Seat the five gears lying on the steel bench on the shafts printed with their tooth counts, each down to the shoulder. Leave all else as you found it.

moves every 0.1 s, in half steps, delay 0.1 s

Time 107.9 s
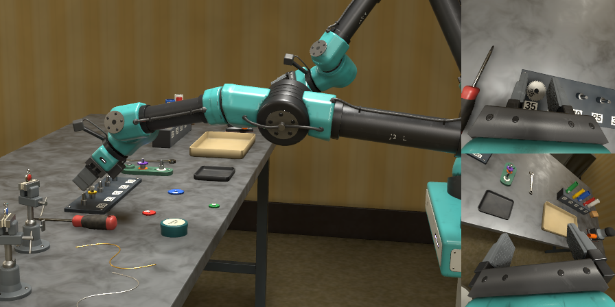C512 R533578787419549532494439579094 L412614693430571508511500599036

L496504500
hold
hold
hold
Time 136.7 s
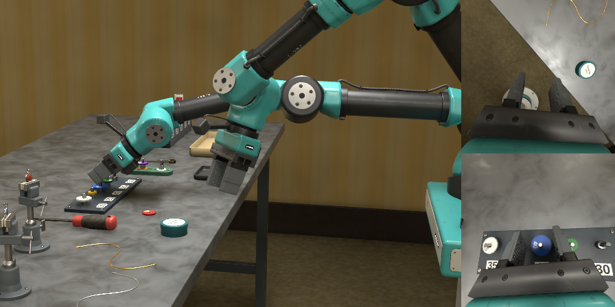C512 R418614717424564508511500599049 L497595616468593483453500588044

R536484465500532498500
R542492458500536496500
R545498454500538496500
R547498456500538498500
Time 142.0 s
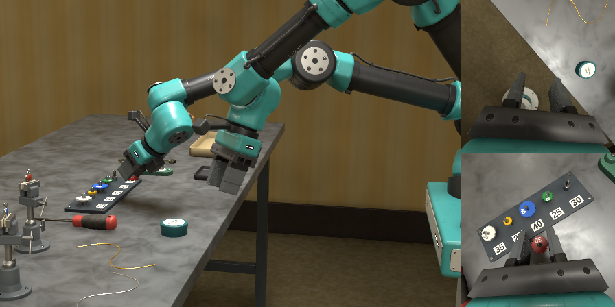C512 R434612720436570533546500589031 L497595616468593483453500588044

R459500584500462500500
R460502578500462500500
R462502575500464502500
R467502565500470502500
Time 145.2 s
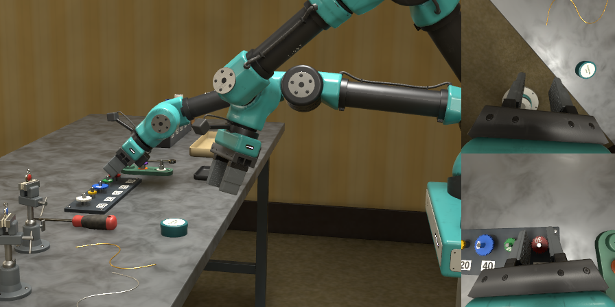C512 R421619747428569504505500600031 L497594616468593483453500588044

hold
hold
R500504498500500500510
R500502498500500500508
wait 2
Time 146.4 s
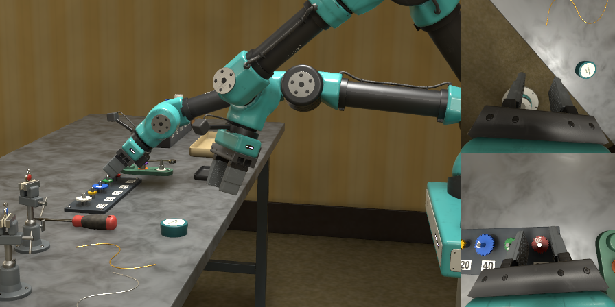C512 R421616747428570504505500600039 L497594616468593483453500588044

R544454498499506486500
R561448496498508482500
R571446497498510478500
R575444495498510478500
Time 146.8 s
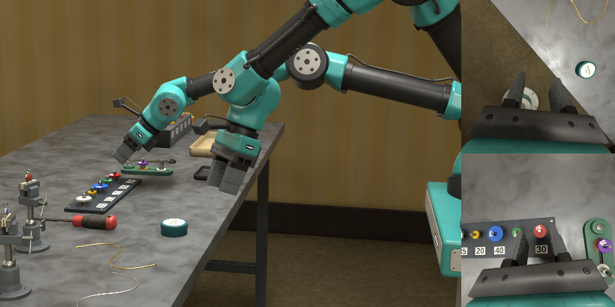C512 R434605746438578507511500599039 L497595616468593483453500588044

R573446495496510478500
R562454498496510480500
R549464497498508484500
R532476497497504488500
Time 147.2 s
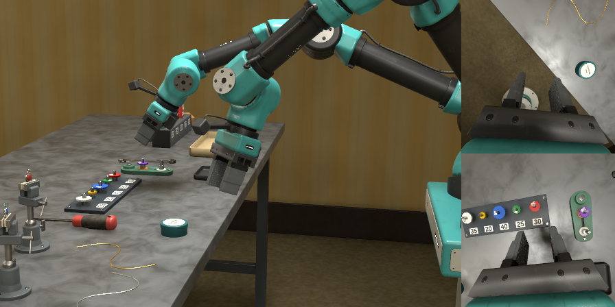C512 R446596745449585509518500598039 L497595616468593483453500588044

R520486500
hold
R502498500500500498500
hold
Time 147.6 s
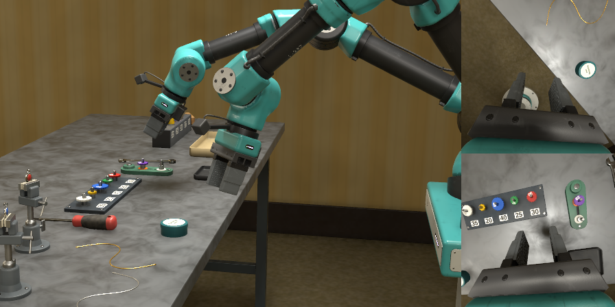C512 R450593745453588509519500598039 L497595616468593483453500588044

hold
hold
hold
hold
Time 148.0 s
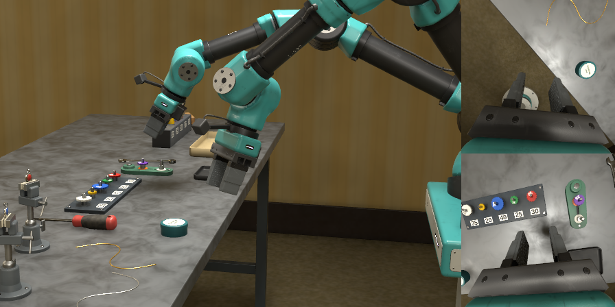C512 R450593745453588509519500598039 L497594616468593483453500588044

hold
hold
hold
hold
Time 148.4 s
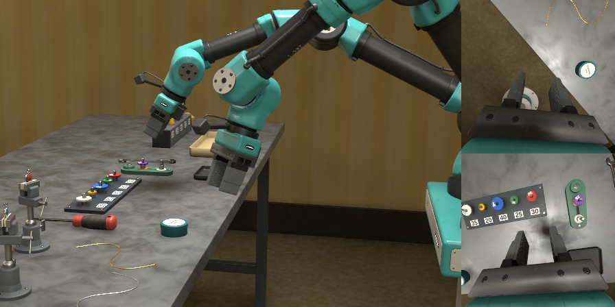C512 R450593745453588509519500598039 L497594616468593483453500588044

done
